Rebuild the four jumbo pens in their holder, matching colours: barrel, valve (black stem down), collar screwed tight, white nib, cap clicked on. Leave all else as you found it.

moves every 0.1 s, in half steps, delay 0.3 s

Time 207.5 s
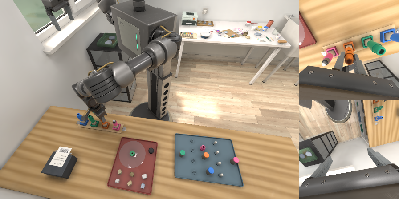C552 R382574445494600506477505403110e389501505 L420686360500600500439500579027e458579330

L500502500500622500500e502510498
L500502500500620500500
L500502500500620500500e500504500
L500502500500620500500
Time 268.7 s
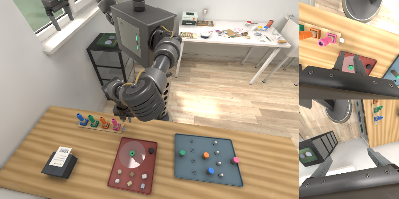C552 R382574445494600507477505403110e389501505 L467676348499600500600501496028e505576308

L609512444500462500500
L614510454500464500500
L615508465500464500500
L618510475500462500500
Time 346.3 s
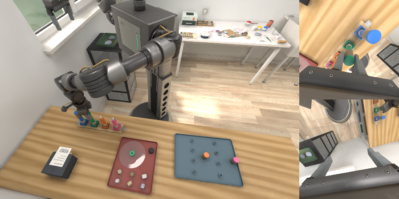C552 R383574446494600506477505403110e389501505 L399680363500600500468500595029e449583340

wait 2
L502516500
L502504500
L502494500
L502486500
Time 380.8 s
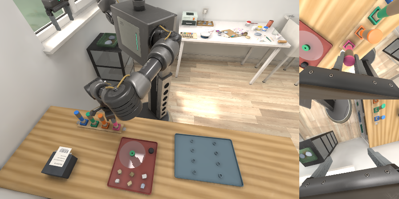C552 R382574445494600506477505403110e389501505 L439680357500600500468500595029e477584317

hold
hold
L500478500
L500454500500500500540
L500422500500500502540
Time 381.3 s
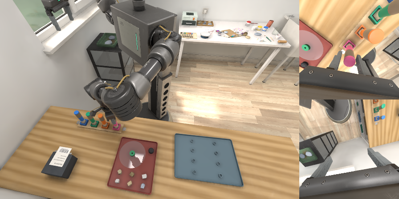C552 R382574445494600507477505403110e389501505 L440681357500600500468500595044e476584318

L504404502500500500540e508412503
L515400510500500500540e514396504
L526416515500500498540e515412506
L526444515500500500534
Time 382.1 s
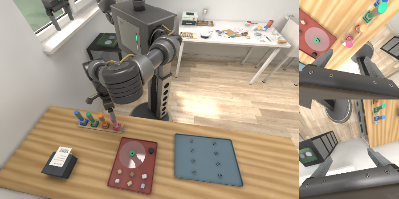C552 R382574446494600506477505403110e389501505 L444656359499600500468500595110e481561318

hold
L500500502
hold
hold
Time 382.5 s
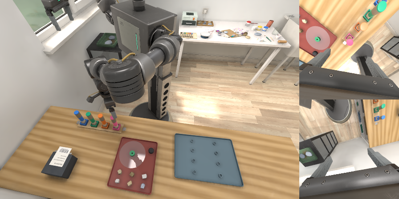C552 R382574445494600507477505403110e389501505 L445655359500600500468500595110e481561318

hold
hold
hold
hold
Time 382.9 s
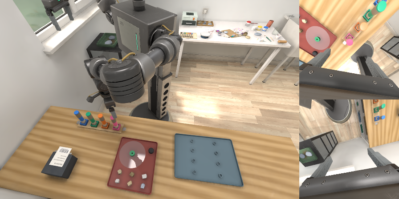C552 R382574445494600507477505403110e389501505 L445655359500600500468500595110e481561318

hold
hold
hold
hold
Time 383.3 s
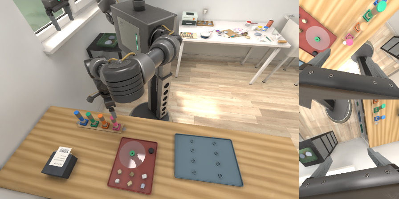C552 R382574445494600507477505403110e389501505 L445655359500600500468500595110e481561318

hold
hold
hold
hold
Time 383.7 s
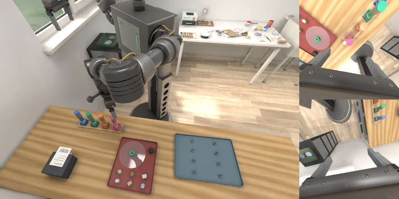C552 R382574445494600507477505403110e389501505 L445655359500600500468500595110e481561318

done
